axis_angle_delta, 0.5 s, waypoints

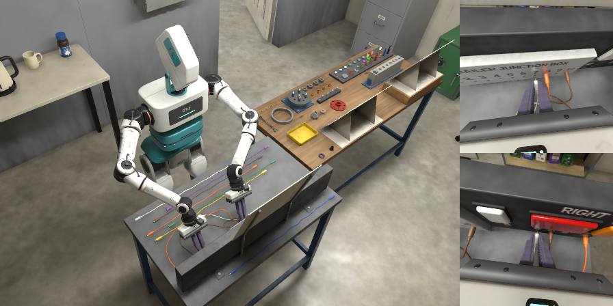R 675 -297 58, 51 0 -86, -1 -100 0, 11. L 655 -31 56, 51 -15 -85, -1 -99 17, 10. Base. Camera 1400 -822 1716, -50 45 -74, 63 77 4

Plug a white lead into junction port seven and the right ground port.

right position: 0.5 0.1 0.0; rotation: -0.01 0.73 0.69 0.7; gripper: 0.0
left position: 0.8 0.1 0.0; rotation: -0.15 0.20 0.97 0.1; gripper: 0.0
